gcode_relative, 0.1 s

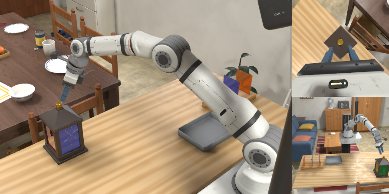R 797 259 287, 28 29 -91, 74 -68 1, 48. Base. Camera -368 846 1097, 63 -55 -55, -65 -76 0

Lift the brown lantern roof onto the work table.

G91 G1 X1.3 Y1.4 Z-0.8 A0.2 B0.1 C-0.4 S48.0
